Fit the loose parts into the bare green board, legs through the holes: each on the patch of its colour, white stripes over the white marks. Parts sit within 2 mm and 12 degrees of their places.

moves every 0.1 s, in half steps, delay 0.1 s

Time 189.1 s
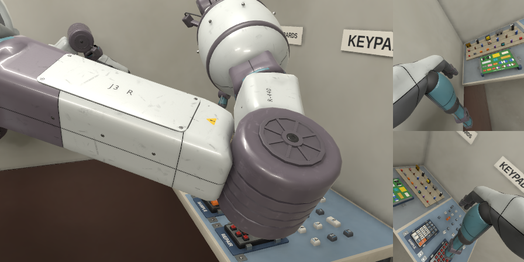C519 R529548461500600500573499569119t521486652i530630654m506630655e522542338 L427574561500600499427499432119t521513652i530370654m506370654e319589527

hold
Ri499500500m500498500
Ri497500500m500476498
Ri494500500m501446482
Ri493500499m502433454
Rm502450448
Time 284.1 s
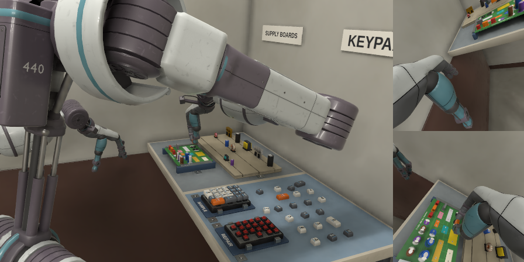C519 R496611557500600501473499596003t522541653i524575655m509554582e577557442 L416636556502600504443505418119t521514652i530370654m506370654e308596466

R456534477501500502500e486530499
R481530490m500502498
R495516497
hold
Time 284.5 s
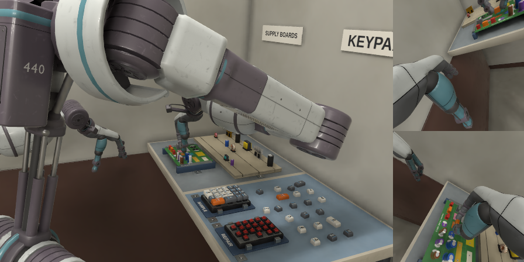C519 R488617553499600502473498596004t522541653i524575655m509555579e574563442 L416636556502600504443504418119t521514652i530370654m506370654e307597466

hold
hold
R500504500
R500506500
R500506500
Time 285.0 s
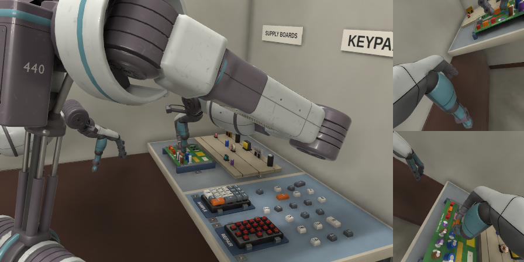C519 R488618553499600502473498596004t522541653i524575655m509556578e574564442 L416636556502600505443505418119t521514652i530370654m506370654e308597466

R500504500
R500506500
R500506500
R500504500
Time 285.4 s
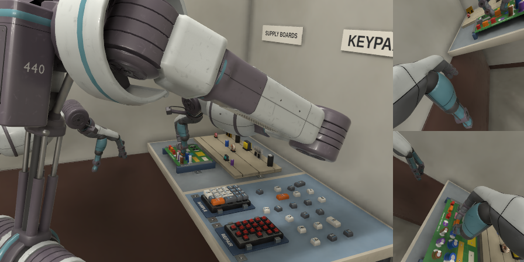C519 R488619553499600502473498596004t522541653i524575655m509556578e573564441 L416636556502600504443505418119t521514652i530370654m506370654e308597466

hold
hold
R500504500t501504499i501496499
R500506500t501500500i500499500
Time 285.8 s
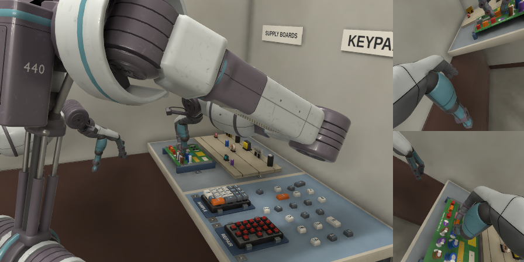C519 R488619553499600502473498596004t522541653i524575655m509556578e573565441 L416636556502600504443505418119t521514652i530370654m506370654e308597466

Rt500499500i500501500
hold
Rt500499500i500501500
Rt500499500i500501500
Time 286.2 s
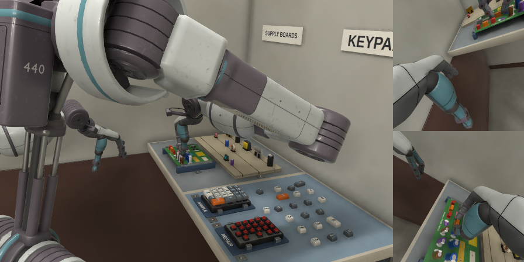C519 R488620553499600502473498596007t522539653i524576655m509556578e573565441 L416636556502600504443505418119t521514652i530370654m506370654e308597466

Rt500498500i500503500
hold
Ri499502500m500499504
R503488503500502500500t500499500i499501500m500499507
